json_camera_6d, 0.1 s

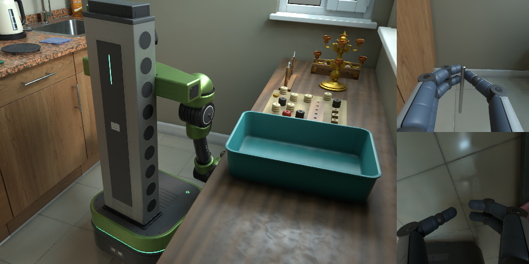R 166 259 2126, -2 89 46, 84 27 -47, 19, tips 0 -19 130, 12 18 131, -12 17 130. L -434 -67 2326, 42 -40 82, 91 24 -34, 3, tips 0 10 145, 12 -10 146, -12 -9 146. Base. Camera 1376, 3 -89 -46
{"right": {"position": [0.166, 0.259, 2.126], "rotation": [0.544, -0.375, 0.751, 0.839, 0.267, -0.474], "gripper": 0.019, "thumb": [0.000, -0.019, 0.130], "index": [0.012, 0.018, 0.131], "middle": [-0.012, 0.017, 0.130]}, "left": {"position": [-0.434, -0.067, 2.326], "rotation": [0.062, -0.885, -0.461, 0.907, 0.242, -0.344], "gripper": 0.003, "thumb": [0.000, 0.010, 0.145], "index": [0.012, -0.010, 0.146], "middle": [-0.012, -0.009, 0.146]}, "base": [0.000, 0.000, 0.000]}

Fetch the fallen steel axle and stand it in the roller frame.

{"right": {"position": [0.166, 0.260, 2.126], "rotation": [0.544, -0.375, 0.751, 0.839, 0.268, -0.474], "gripper": 0.019, "thumb": [0.000, -0.019, 0.130], "index": [0.012, 0.018, 0.130], "middle": [-0.012, 0.018, 0.130]}, "left": {"position": [-0.448, -0.072, 2.312], "rotation": [0.031, -0.885, -0.464, 0.919, 0.208, -0.335], "gripper": 0.000, "thumb": [0.000, 0.000, 0.141], "index": [0.012, -0.002, 0.142], "middle": [-0.012, -0.002, 0.143]}, "base": [0.000, 0.000, 0.000]}
